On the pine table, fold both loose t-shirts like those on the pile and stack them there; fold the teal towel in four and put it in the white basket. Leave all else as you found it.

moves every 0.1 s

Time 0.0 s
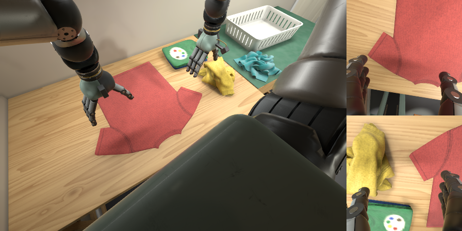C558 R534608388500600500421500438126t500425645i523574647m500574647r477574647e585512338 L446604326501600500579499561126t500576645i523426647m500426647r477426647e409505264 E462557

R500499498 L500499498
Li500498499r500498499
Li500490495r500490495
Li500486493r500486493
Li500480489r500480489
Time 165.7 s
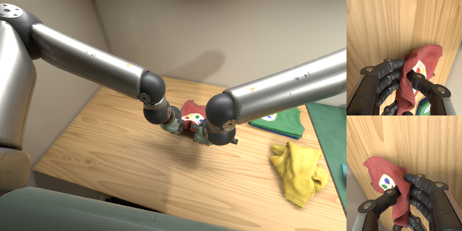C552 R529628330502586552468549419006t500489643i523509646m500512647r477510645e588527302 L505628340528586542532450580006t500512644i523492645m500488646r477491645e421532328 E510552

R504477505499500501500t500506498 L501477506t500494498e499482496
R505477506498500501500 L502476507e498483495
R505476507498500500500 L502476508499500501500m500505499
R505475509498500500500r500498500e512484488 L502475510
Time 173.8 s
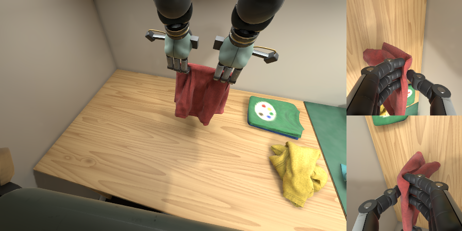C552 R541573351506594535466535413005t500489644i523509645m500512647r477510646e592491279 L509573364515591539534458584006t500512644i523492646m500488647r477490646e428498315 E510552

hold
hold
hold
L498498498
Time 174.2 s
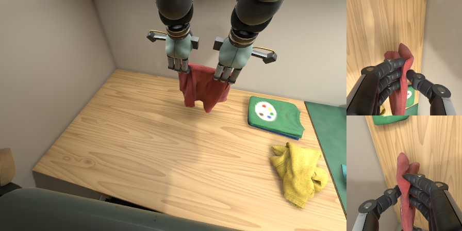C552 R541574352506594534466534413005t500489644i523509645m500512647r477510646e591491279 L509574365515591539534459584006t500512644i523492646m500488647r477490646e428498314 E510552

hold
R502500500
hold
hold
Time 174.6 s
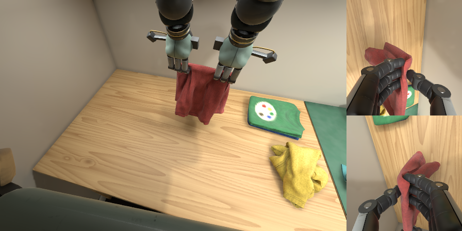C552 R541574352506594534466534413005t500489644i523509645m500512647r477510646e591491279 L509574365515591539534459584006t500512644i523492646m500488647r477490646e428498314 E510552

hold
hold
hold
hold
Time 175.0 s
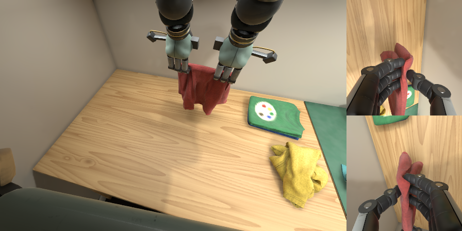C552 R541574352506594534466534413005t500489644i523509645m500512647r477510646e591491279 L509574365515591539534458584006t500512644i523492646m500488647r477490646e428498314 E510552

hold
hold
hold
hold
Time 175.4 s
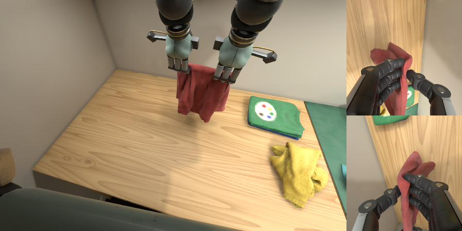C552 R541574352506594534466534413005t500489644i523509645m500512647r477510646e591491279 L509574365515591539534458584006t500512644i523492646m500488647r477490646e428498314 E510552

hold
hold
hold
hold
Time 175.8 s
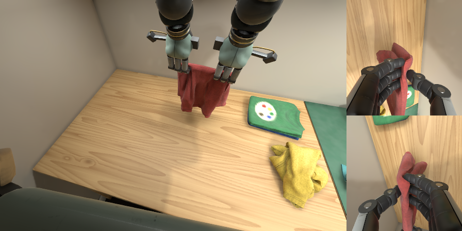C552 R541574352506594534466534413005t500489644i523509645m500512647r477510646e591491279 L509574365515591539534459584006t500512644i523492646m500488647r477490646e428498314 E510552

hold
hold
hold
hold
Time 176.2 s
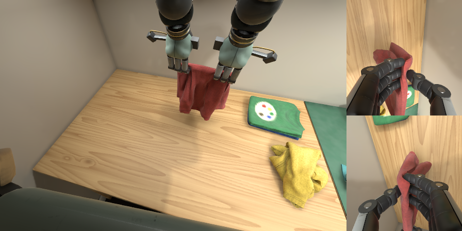C552 R541574352506594534466534413005t500489644i523509645m500512647r477510646e591491279 L509574365515591539534458584006t500512644i523492646m500488647r477490646e428498314 E510552

hold
hold
hold
hold
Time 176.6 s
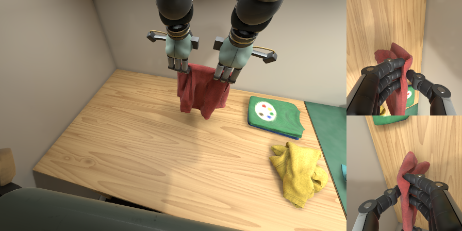C552 R541574352506594534466534413005t500489644i523509645m500512647r477510646e591491279 L509574365515591539534458584006t500512644i523492646m500488647r477490646e428498314 E510552

hold
hold
R500500491499500500500e500498497 L496499491499499500500
R498501483497499501500 L494500483497499500500
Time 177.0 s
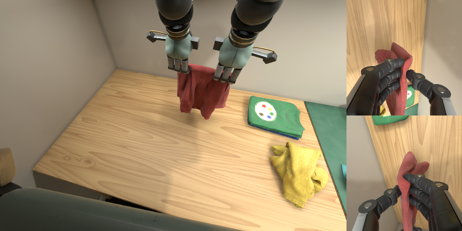C552 R541574351506594534466534412005t500489644i523509645m500512647r477510646e591490278 L508574363515591538534459585006t500512644i523492646m500488647r477490646e428498314 E510552

R496500479497499502500 L493500479496499500500
R496500479497499502500 L494500479496498500500e495496496
R497501480497499502500 L494500479496498500500e496492493
R497501479496499502500 L493501478496499500500e496490491
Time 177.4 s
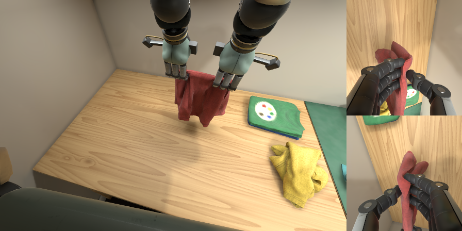C552 R539574343503595530466529410005t500489644i523509645m500512647r477510646e595490276 L506574355515593533532464588006t500512644i523492646m500488647r477490646e425496312 E510552

R496501478496498501500 L493501478496499500500e495493493
R495501479497498501500 L493500478495499500500e494497496
R495501478496499502500 L492501477495498500500
R495501477496499502500 L493501477495498500500
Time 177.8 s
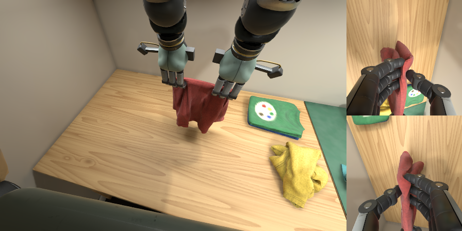C552 R537575335500597525468524408005t500489644i523509645m500512647r477510646e597490274 L504575347514595528531469590006t500512644i523492646m500488647r477490646e422494310 E510552

R495501477496498502500 L493501476495499501500
R495501477496498502500 L493501475495499501500t500494498
R495502476496498503500 L493500474495498500500
R495502476496498503500 L493501474494498500500
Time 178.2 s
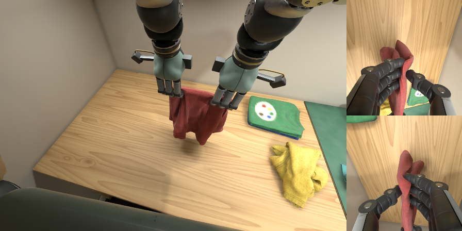C552 R534576325496598520470518406005t500489644i523509645m500512647r477510646e600491272 L501576336513597522529475592006t500512644i523492646m500488647r477490646e419494309 E510552

R495502476495498502500e506501495 L493502474494499500500
R495502475495498502500 L493503474494499500500
R495503474495498502500 L493503472493498500500e494500498
R495504473494498503500 L493503471493498501500
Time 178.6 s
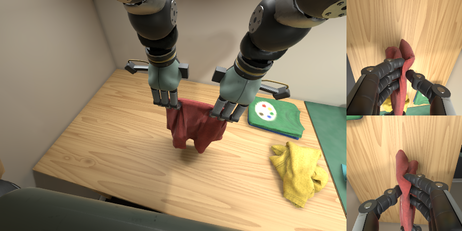C552 R532577314492599513472510404005t500489644i523509645m500512647r477510646e603491270 L498577324513598512527485595006t500511644i523492646m500488647r477490646e416494308 E510552

R495507471493498503500 L493506469491498501500
R495509470492497502500t500506498 L493509467489497501500
R494511470491497502500 L492511466489497501500
R494513471491498502500 L492513468489497501500
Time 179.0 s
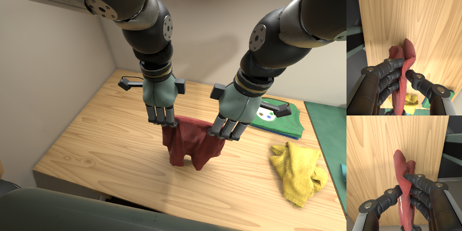C552 R529581302488599501476498403005t500490644i523509645m500512647r477510646e606495271 L495581310511599499524498597006t500511644i523492646m500488647r477490646e413497309 E510552

R496515476491497502500 L494515474489497501500
R498517483491497502500e502511508 L496518482489498501500
R500522494493498502500e500513511 L498523493491499501500e503515511
R501527502495499501500e499516516 L500527502494499501500t500494498e506514512
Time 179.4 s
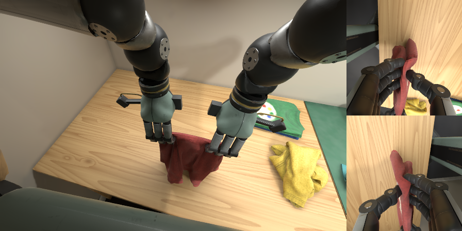C552 R528589295486598489479487403005t500490644i523509645m500513647r477510646e607499275 L494589303509598485521513597006t500511644i523492646m500488647r477490646e413503313 E510552

R502528507496500501500e498517517 L501528508496499501500
R503527511497500501500e498516516 L501527511496500501500e508522515
R504526514497500501500e497516515 L502525514497500501500i500503499e508522515
R504524517497500501500 L503524517498500500500
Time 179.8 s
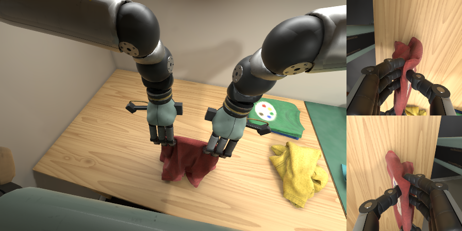C552 R529599299485598485479482404005t500490644i523509645m500513647r477510646e606506282 L494600306508598480520519596005t500511644i523492646m500488647r477490646e416511319 E510552

R505522519498500500500 L503522520498500500500
R505521521498500500500 L503521521498500501500
R505521521498500501500 L503520521498500501500
R505521521498500501500 L503520521498500500500
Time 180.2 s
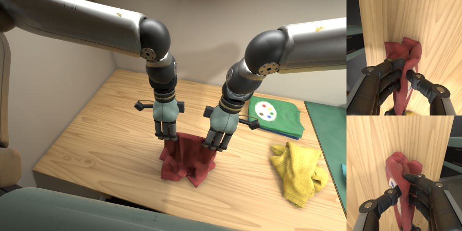C552 R531610309484597480480477405005t500490644i523509645m500513647r477510646e603512288 L497610316507597476520522595005t500511644i523492646m500488647r477490646e421517323 E510552

R505519519498500500500 L503519520498500500500
R505519518498500500500 L503519518498500501500
R505519518 L502519518498500501500
R505519517499500500500 L503518518498500500500
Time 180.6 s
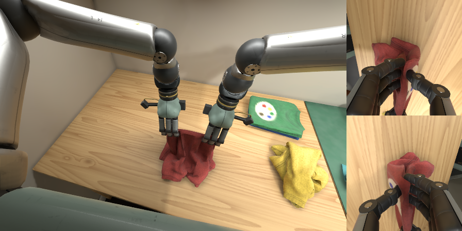C552 R533619318483596477480474406005t500490644i523509645m500513647r477510646e600517293 L498619325507596472520526595005t500511644i523492646m500488647r477490646e426522326 E510552

R505518517498500500500e489510511 L502518518498500500500
R504517517498500501500e489509510 L502517517498499501500
R504516517498500501500 L502516517
R505515516 L503515517499500500500
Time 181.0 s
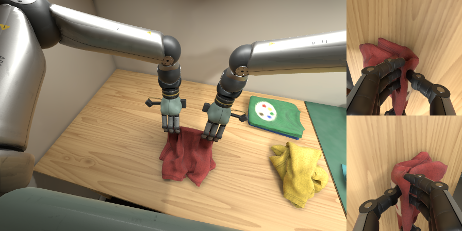C552 R534626326482595473480470407005t500490644i523509645m500513647r477510646e596521297 L500626333506595469519529594005t500511644i523492646m500488647r477490646e432527328 E510552

R505514516499500500500 L503514516498500500500
R504514516 L503513517e518507503
R504513517499500500500 L502512517499500500500
R504512516499500500500 L502511517499500500500
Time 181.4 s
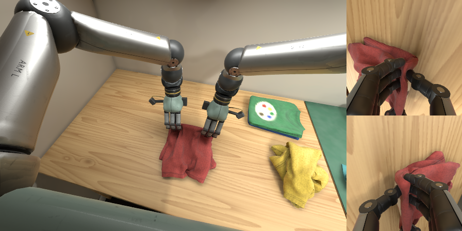C552 R536632333482594472481468407005t500490644i523509645m500513647r477510646e591526301 L502632341506594467519532593005t500511644i523492646m500488647r477490646e438530330 E510552

R504512516499501500500 L502512516
R504512516499501500500 L503511516499500500500
R505512516499500500500 L503511516499500501500
R504510515 L502510516
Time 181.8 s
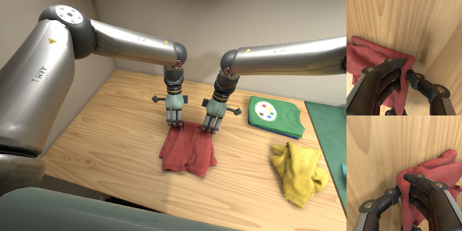C552 R537637340481593470480466408005t500490644i523509645m500513647r477510646e585530304 L503637348505594465519533592005t500511644i523492646m500488647r477490646e446534330 E510552

R503506509500500500500 L501506509
L500501502
hold
hold
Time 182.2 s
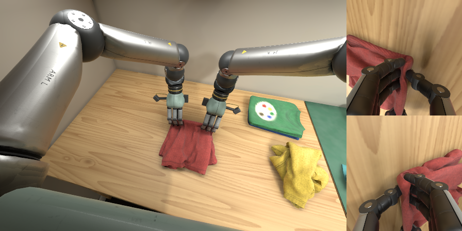C553 R538639343481593469480466408005t500490644i523509645m500513647r477510646e583532305 L504639350505594465519533592005t500511644i523492646m500488647r477490646e448535330 E510552

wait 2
Li500502499
Rt500504498i500499500m500495498r500498499 Lt500496498i500501499m500505498r500502499
Rt500498500i500503501m500499499r500502500 Lt500501500i500497500m500501499r500499500
Rt500495501i500505501m500501499r500504500 Lt500504501i500494501m500498500r500496500
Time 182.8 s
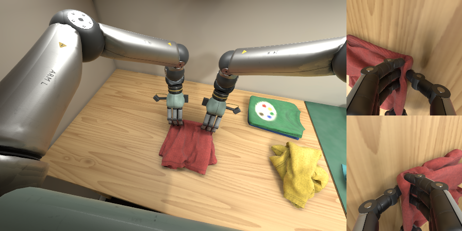C552 R538639343481593470480466408007t500488644i523510646m500513647r477511646e583532305 L504639350505594465519533592007t500512644i523491646m500488647r477489647e448535330 E510552

Rt500495501i500505501 Lt500505501i500494501
R500499498t500496501m500501500r500503501 L499498499t500504501r500497500
Rt500496500i500503500m500502500r500502500 Lt500504500i500497500m500498499r500498500
Rt500494500i500504500m500503500r500503500 Lt500504500i500496500m500497499r500497500
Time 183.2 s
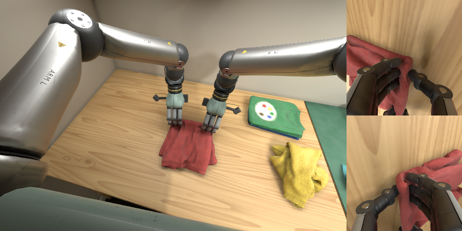C553 R538639343481593470480466408014t500483645i523514646m500515647r477515647e583532305 L503639351505594465519533592014t500517645i523486646m500486646r477485647e448535330 E510552

R500499499t500496500 Li500497500m500497500
Rt500498500 L500499499499500500500t500501500
Rt500499500i500502500m500503500r500503500 Lt500502500i500498500m500498500r500497500
R500498499t500498500i500503500m500504500r500504500 Lt500503500i500497500m500497500r500496500
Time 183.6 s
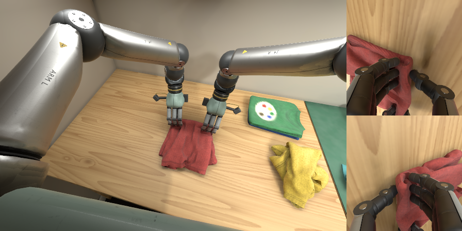C553 R538639343481593470480466408019t500480645i523517646m500517646r477517646e583532305 L504639351505593464519534592018t500519645i523483647m500483647r477483646e449535330 E510552

Rm500503500 Li500497500m500497500r500497500
L499498498
Rt500498500i500502500m500502500r500502500 Lt500502500i500498500m500498500r500498500
Rt500497500i500504500m500503500r500503500 Lt500503500i500496500m500496500r500497500
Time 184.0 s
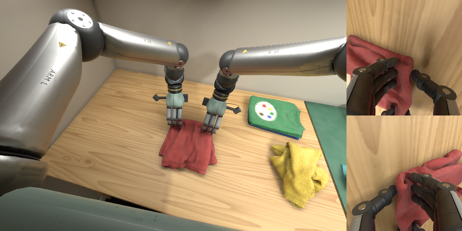C552 R538638343481593470480466408025t500478645i523520646m500520646r477521646e583531305 L503638350505593464519534592024t500522645i523480647m500480647r477480647e448535330 E510552

Rt500497500 L500499499t500503500i500497500r500497500
hold
Rt500498500m500502500 Lt500502500i500499500
R499498499t500496500i500503500m500504500r500504500 Lt500504500i500496500m500497500r500496500
Lm500497500
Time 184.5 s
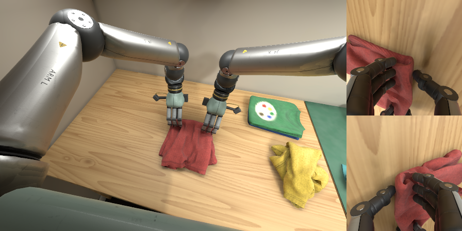C553 R538638343481593470480466408031t500475645i523524647m500523646r477523646e583531305 L503638351505593464519534592031t500525645i523477647m500477647r477477647e448535330 E510552

Rr500503500 Li500497500r500497500
R501499500 L500498500
R502498505t500499500i500502500m500501500r500501500 L501497505t500502500i500499500m500498500r500499500
R502496510t500498500i500502500m500502500r500502500 L502496510t500502500i500498500m500498500r500498500
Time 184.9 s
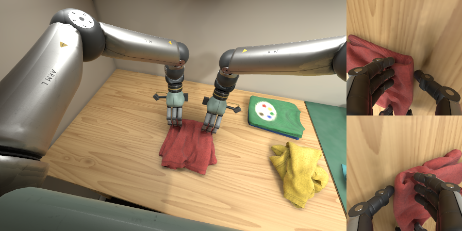C552 R539638344481593470480466408036t500472645i523526647m500526646r477526646e583531305 L504638352505593464519534592036t500528645i523474647m500474647r477474647e450535330 E510552

R502493513i500502500e488507505 L502493513m500498500
R503487514e488508505 L502487513
R505478510e490497502 L500478511
R505473505 L497473507
